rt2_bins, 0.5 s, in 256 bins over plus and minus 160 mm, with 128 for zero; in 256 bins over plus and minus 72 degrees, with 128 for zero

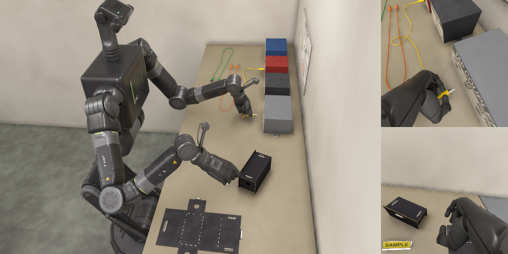R 470 -289 173, 14 40 -91, 94 -34 0, 12, tips 17 28 106, 18 66 107, 6 44 74, -10 40 66, -21 39 60. L 537 256 21, 39 -42 -82, 2 -89 46, 0, tips 19 -36 106, 19 -58 108, 6 -45 63, -10 -43 56, -22 -42 51. Base. Camera 559 -1169 1112, -18 76 -63, 98 18 -7

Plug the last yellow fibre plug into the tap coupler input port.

0 128 128 128 128 128 128 224 128 128 128 128 128 128 128 128 128 128 128 128 128 128 128 129 127 128 128 128 128 255 127 134 132 127 123 131 128 128 127 128 128 128 128 128 128 128 128 128
